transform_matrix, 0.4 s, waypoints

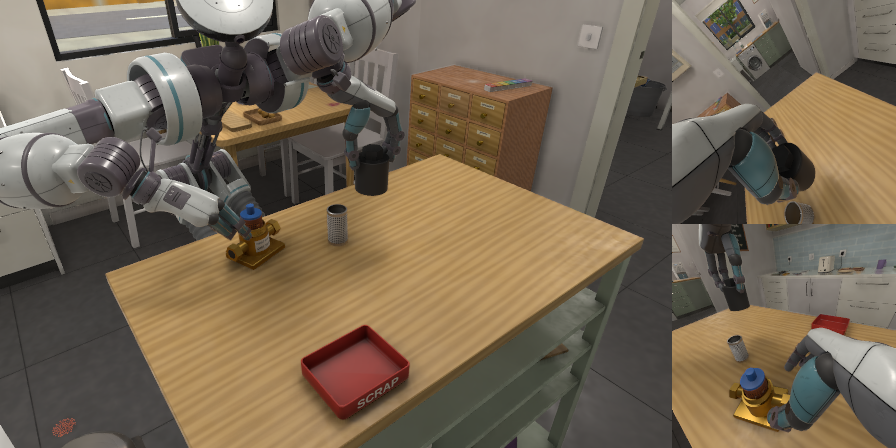R 572 -312 953, -12 58 -81, 98 19 0, 47, tips 22 13 153, 21 105 155, 9 54 93. L 741 -60 1082, -2 -1 -100, -23 -97 1, 59, tips 21 -19 153, 30 -99 154, 6 -96 154. Camera 1337 -715 1463, -63 58 -52, 69 72 -3
right matrix: -0.154 0.981 -0.118 0.572 0.791 0.194 0.580 -0.312 0.592 -0.004 -0.806 0.953; gripper: 0.047; thumb: 0.022 0.013 0.153; index: 0.021 0.105 0.155; middle: 0.009 0.054 0.093
left matrix: 0.973 -0.229 -0.016 0.741 -0.229 -0.973 -0.007 -0.060 -0.014 0.011 -1.000 1.082; gripper: 0.059; thumb: 0.021 -0.019 0.153; index: 0.030 -0.099 0.154; middle: 0.006 -0.096 0.154

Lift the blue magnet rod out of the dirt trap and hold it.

right matrix: -0.156 0.983 -0.097 0.571 0.839 0.184 0.513 -0.304 0.522 -0.001 -0.853 0.988; index: 0.021 0.104 0.155; middle: 0.009 0.055 0.092
left matrix: 0.977 -0.212 -0.005 0.806 -0.212 -0.977 -0.002 0.007 -0.005 0.003 -1.000 1.080; gripper: 0.044; thumb: 0.025 -0.058 0.143; index: 0.029 -0.072 0.149; middle: 0.006 -0.084 0.151
